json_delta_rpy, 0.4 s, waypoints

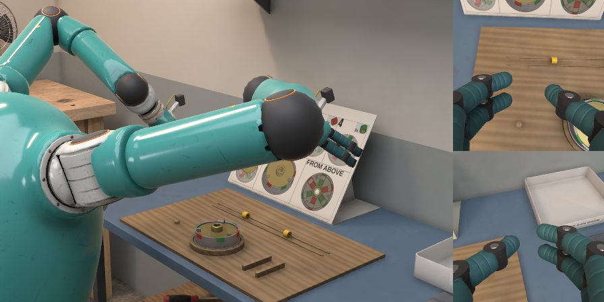R 571 -298 285, 80 -16 -57, -20 -98 0, 17, tips 0 -18 145, 12 16 146, -12 17 146. L 508 145 193, 66 0 -75, -1 -100 -1, 32, tips 0 25 146, 12 -24 147, -12 -24 146. Base. Camera -402 -1140 674, 60 75 -29, 78 -62 0

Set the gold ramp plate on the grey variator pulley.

{"right": {"position": {"x": 0.0, "y": 0.0, "z": 0.9}, "grip": 0.14, "thumb": {"thumb_x": 0.0, "thumb_y": 0.2, "thumb_z": -0.1}, "index": {"index_x": 0.0, "index_y": -0.4, "index_z": 0.0}, "middle": {"middle_x": 0.0, "middle_y": 0.1, "middle_z": -0.1}}, "left": {"position": {"x": 3.7, "y": 18.3, "z": 9.5}, "rotation": {"roll": -0.6, "pitch": -4.0, "yaw": 2.0}, "thumb": {"thumb_x": 0.0, "thumb_y": -0.2, "thumb_z": 0.0}, "index": {"index_x": 0.0, "index_y": 0.7, "index_z": 0.0}, "middle": {"middle_x": 0.0, "middle_y": 0.3, "middle_z": -0.1}}, "base": {"forward": -0.1, "left": 0.0, "turn_left": 0.0}}
